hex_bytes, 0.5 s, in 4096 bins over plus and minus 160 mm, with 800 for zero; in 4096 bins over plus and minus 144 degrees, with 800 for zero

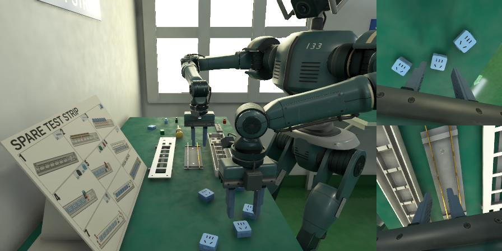R 40 345 885, 0 100 0, -100 0 -1, 30. L 122 343 467, 0 100 0, 99 0 13, 50. Base. Camera 402, 0 30 96, 100 0 0

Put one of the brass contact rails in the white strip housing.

809812851800800800D598008008008008008008C5800800800
